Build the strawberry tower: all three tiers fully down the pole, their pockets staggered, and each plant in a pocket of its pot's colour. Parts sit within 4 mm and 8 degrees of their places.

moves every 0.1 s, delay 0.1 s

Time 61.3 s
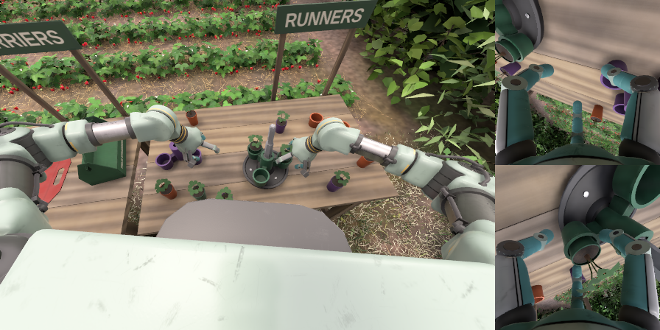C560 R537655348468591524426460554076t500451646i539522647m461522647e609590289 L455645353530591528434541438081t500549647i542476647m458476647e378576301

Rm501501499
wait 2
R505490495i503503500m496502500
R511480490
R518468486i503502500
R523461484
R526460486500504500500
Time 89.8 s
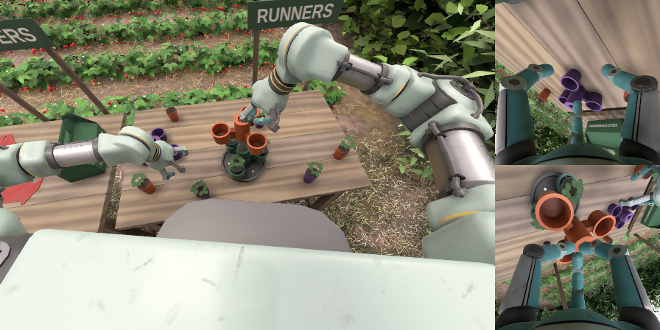C560 R499599349462590520420457541005t500488642i508505640m492505640e587562316 L427645340501592539498539408081t500549647i542476647m458476647e366572286

R495505508501501502500
R496507506i509505505
R498510505m496502502
R499511502
R500514500
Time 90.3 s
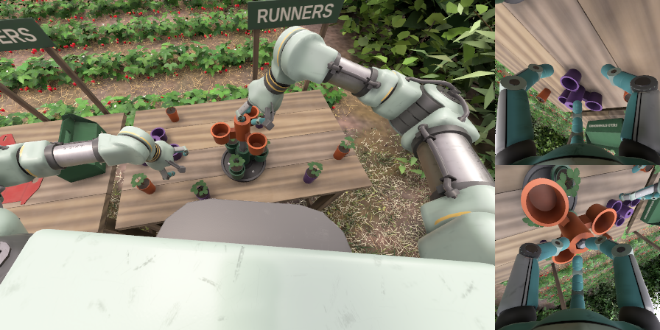C560 R497602353460589521421455541029t500477646i519511647m481511646e584566317 L427645340501592539498539408081t500549647i542476647m458476647e366572286

R501516499
R501520499
R502527498
R501532499
R501534499m500497500
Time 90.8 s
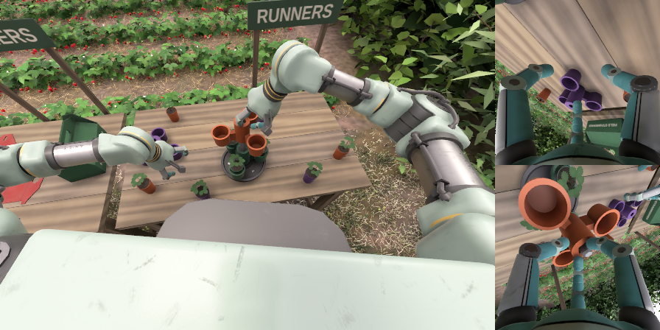C560 R496609354459589522421454541031t500477647i519513647m480514647e584571316 L427645341501592539498539408081t500549647i542476647m458476647e366572287

R501534499i501497500
R501534498m501496500
R501532498i501496500
R501527498e496521492
R501521498
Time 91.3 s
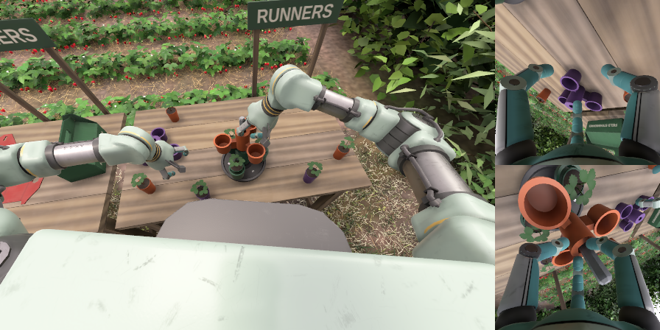C560 R496621354459589522421454541031t500477647i520513646m480512646e584580313 L427645341501592539498539408081t500549647i542476647m458476647e366572287

R501517498i501497501m500497501
R501516498i501497501m500497501
hold
Rm499496501
R501510499i502496501
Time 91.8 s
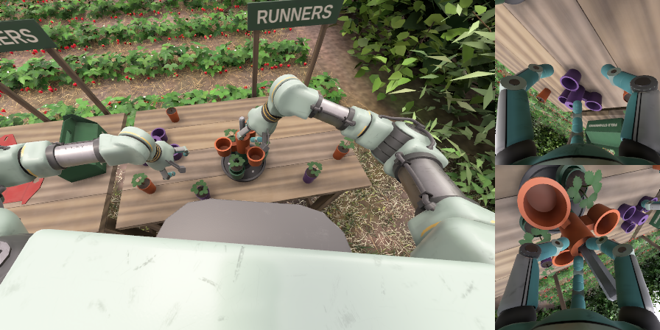C560 R496625355458588522422453541031t500477647i519513646m481514646e583584312 L427645341501592539498539408081t500549647i542476647m458476647e366573288

R501505499i502495501m499494500
R501502499
R501500498m498494500
Ri502496501
R502500497m497495501
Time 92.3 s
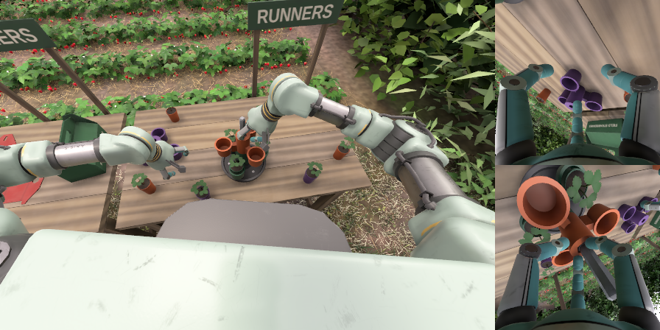C560 R496625354459589521421454541029t500477647i520511646m481511646e584583311 L427645341501592539498539408081t500549647i542476647m458476647e366573286

Ri502497501
hold
hold
R509493495t500497500i505500500m495499499
R516483491t500488500i513506500m487504499
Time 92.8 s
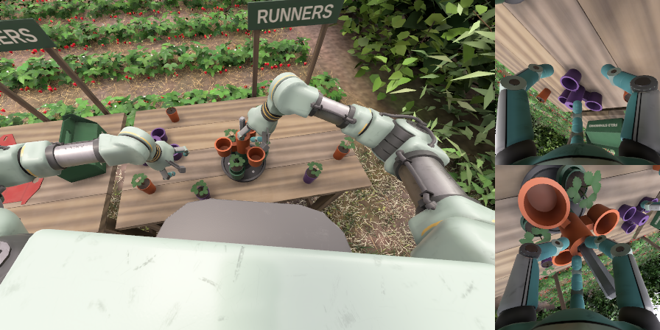C560 R496624354460589521421454541030t500477647i520510647m480510647e584583312 L427645340501592539498539408081t500549647i542476647m458476647e366573287

R523473488t500481500i520512499m480511499
R525470487t500478500i519514499m481515500
R529476488500504500500i512510499m488511500
R534485490500508500500m495506500
R545495491500513500500i501502500
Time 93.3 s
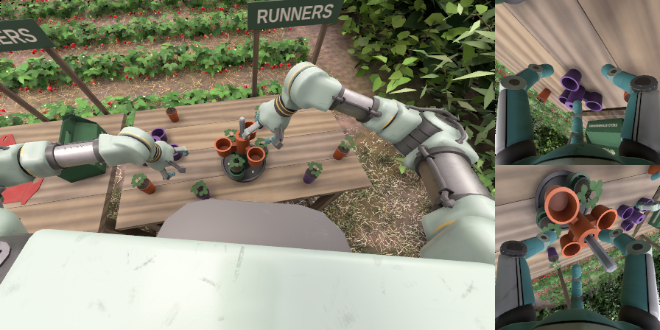C560 R507615349461589522422455543080t500452647i542523647m458523647e596575308 L427645340501592539498539408081t500549647i542476647m458476647e366572286

R555500491500516500500m500501500
R562504491499517500500e543501466
R563506492499517500500
R563509493500516499500
R562510494500515499500
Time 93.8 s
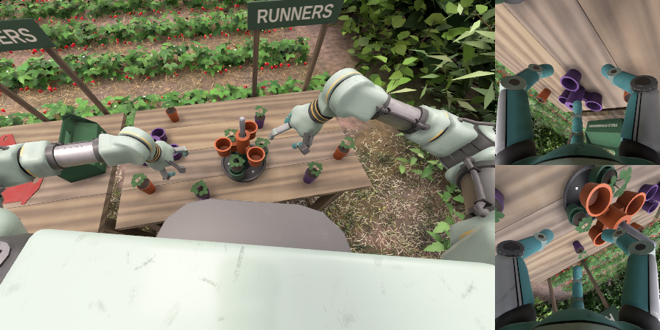C560 R532615346467589531435455562082t500451647i542524647m458524647e615574293 L427645340501592539498539408081t500549647i542476647m458476647e366572286

R562511495500513499500
R562512496500512500500
R561514496500510500500
R561515497500509500500
R561516498499508499500
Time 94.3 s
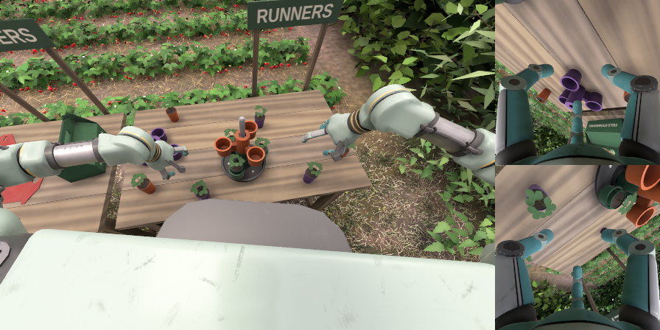C560 R560621344474589536448455573082t500451647i542524647m458524647e629572273 L427645340501592539498539408081t500549647i542476647m458476647e366572286

R560517499500507499500
R559519500500506500500
R559522501500505500500
R558525503500504500500
R556527505
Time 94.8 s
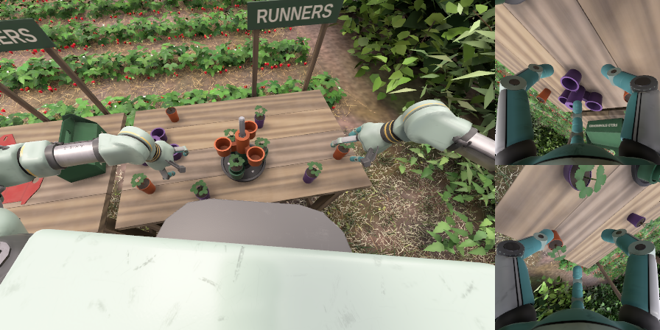C560 R588631345478590538455456578082t500451647i542524647m458524647e635569260 L427645341501592539498539408081t500549647i542476647m458476647e366572287

R550532509500501499500
R544536512
R528536513
R515530513500499499500
R503518509
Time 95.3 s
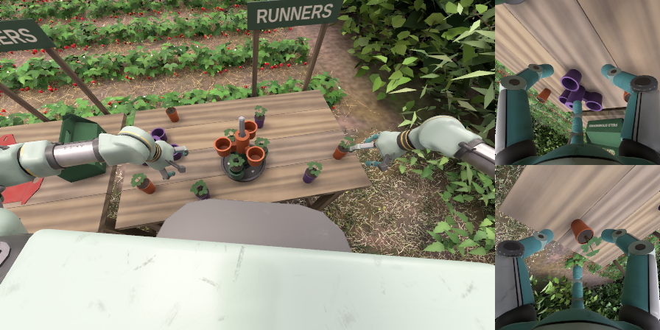C560 R607645349479590538456457579082t500451647i542524647m458524647e634573260 L427645341501592539498539408081t500549647i542476647m458476647e365572287

R500507504
hold
hold
hold
hold
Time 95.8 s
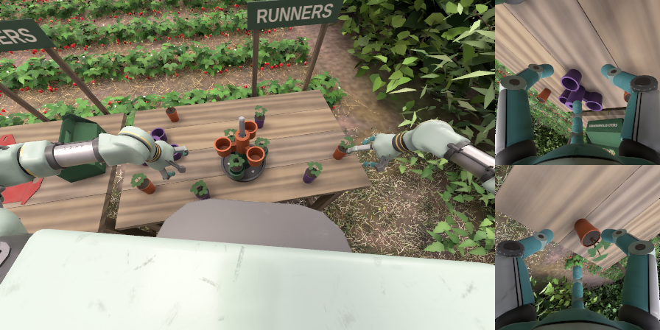C560 R608650351479590538455457578082t500451647i542524647m458524647e632576262 L427645340501592539498539408081t500549647i542476647m458476647e365572287

hold
R498499500
R497498500
hold
hold
hold
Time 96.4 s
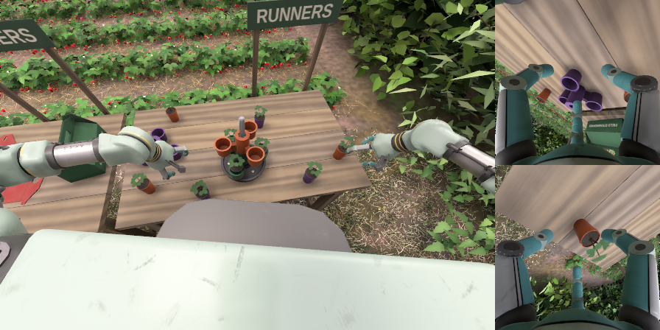C560 R607650352479590538455457578082t500451647i542524647m458524647e632576262 L427645340501592539498539408081t500549647i542476647m458476647e365572287

R497507504
R494515510501500501500
R490522514
R490523515
R491521514
R493518511
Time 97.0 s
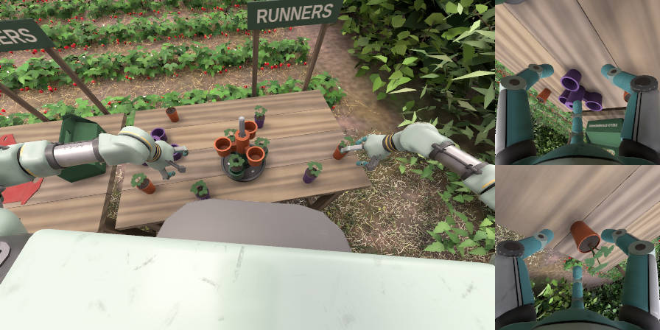C560 R604658357478590538456456578082t500451647i542524647m458524647e626583268 L427645340501592539498539408081t500549647i542476647m458476647e365572287

R494514509
R495511506
R497506504
R498502501
hold
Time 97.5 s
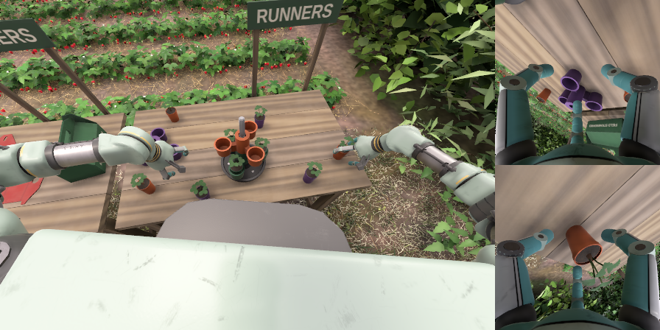C560 R602664361478590538456456578082t500451647i542524647m458524647e623587272 L427645340501592539498539408081t500549647i542476647m458476647e365572286

hold
hold
Ri492495500m509495500
Ri493496501m508496501
Ri493496501m507496501
Ri493496501m507496501
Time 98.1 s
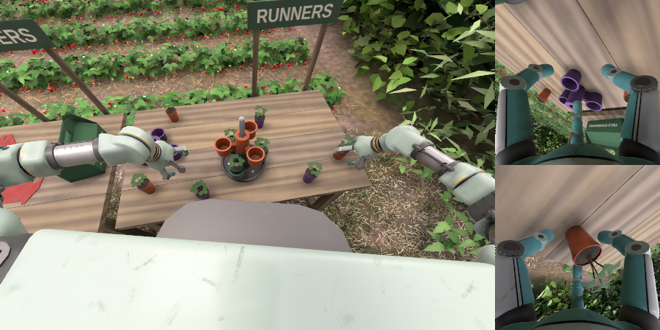C560 R602664361478590538456456578071t500451647i536521647m465520647e623587272 L427645340501592539498539408081t500549647i542476647m458476647e365572286

Ri492496500m508495500
Ri492496500m508495500
Ri491495499m509495499
Ri491496499m509496498
hold
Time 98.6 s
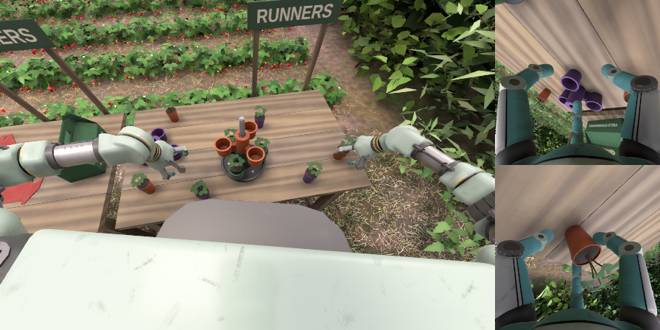C560 R602664361478590538456456578063t500451647i531516648m470516648e623587272 L427645340501592539498539408081t500549647i542476647m458476647e366572286

Rm509498498
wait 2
R500488499
R499476499500499500500
R493463501500495500500
R484458502500490500500
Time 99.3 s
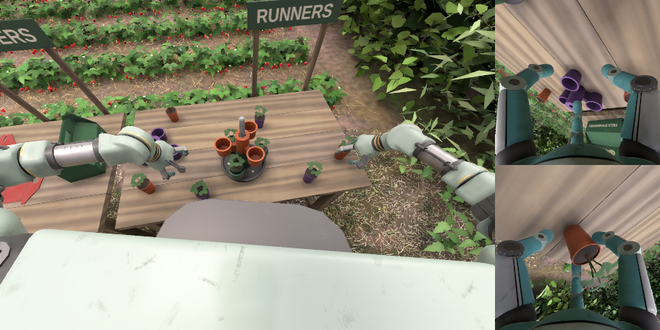C560 R602661361478590538456456578063t500451647i531515648m470515648e624585271 L427645340501592539498539408081t500549647i542476647m458476647e365572286

R471454505500484501500
R462454507500481501500
R454456508500479501500
R450459509500478500500
R448463508500478500500
